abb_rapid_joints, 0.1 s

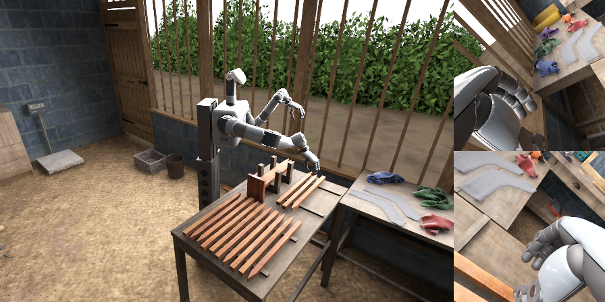R joints 82 45 -95 106 47 -79 114, 601 -65 977, 0 -1 -100, 90 -43 0, 32, tips 16 23 123, 26 71 125, 6 71 125, -15 72 121. L joints 8 38 28 136 53 -100 6, 478 377 1169, 19 -4 -98, -96 18 -20, 32, tips 17 -23 123, 26 -71 125, 6 -71 124, -15 -72 121. Torso joints 725. Base. Camera 460 -1590 1815, -24 87 -44, 96 27 0
T_ROB_R: MoveAbsJ [81.5,45.5,-95.2,106.4,47.3,-79.5,114.4], vmax, fine, tool0;
T_ROB_R: g_MoveTo 31.6;
T_ROB_R: Set_thumb [16.4,22.8,123.2];
T_ROB_R: Set_index [25.7,71.4,125.0];
T_ROB_R: Set_middle [5.6,70.6,124.6];
T_ROB_R: Set_ring [-14.8,71.6,121.2];
T_ROB_L: MoveAbsJ [8.3,37.7,27.9,135.7,52.8,-99.7,6.5], vmax, fine, tool0;
T_ROB_L: g_MoveTo 32.0;
T_ROB_L: Set_thumb [16.6,-22.6,123.3];
T_ROB_L: Set_index [25.7,-70.9,124.6];
T_ROB_L: Set_middle [5.6,-71.2,124.1];
T_ROB_L: Set_ring [-14.8,-72.0,121.1];
Set_torso [724.7];
Set_base [0.0,0.0,0.0];

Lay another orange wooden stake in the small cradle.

T_ROB_R: MoveAbsJ [77.4,41.7,-98.8,98.1,42.4,-73.1,115.1], vmax, fine, tool0;
T_ROB_R: Set_thumb [16.5,23.1,123.2];
T_ROB_R: Set_index [25.7,71.3,125.0];
T_ROB_R: Set_middle [5.6,70.6,124.7];
T_ROB_R: Set_ring [-14.6,71.1,121.1];
T_ROB_L: MoveAbsJ [8.3,37.7,28.0,135.7,52.9,-99.7,6.5], vmax, fine, tool0;
T_ROB_L: g_MoveTo 32.2;
T_ROB_L: Set_thumb [16.7,-22.2,123.3];
T_ROB_L: Set_index [25.3,-71.2,124.7];
T_ROB_L: Set_middle [5.6,-71.4,124.2];
T_ROB_L: Set_ring [-15.2,-72.3,121.2];
